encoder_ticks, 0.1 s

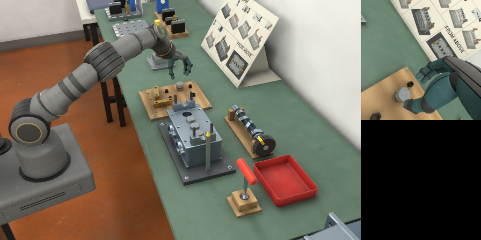R joints 16 55 63 78 99 -51 -122, 612 196 72, 0 -1 -100, 100 8 0, 43, tips 13 11 104, 20 67 106, 5 67 105. Torso joints 515. Base. Camera 54 -957 784, 35 73 -59, 89 -46 -4
2234,2672,2761,2939,3176,1464,659,43,13,11,104,20,67,106,5,67,105,515,0,0,2048

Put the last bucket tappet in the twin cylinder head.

2234,2677,2756,2944,3170,1471,666,42,13,13,104,20,66,106,5,66,105,515,0,0,2048
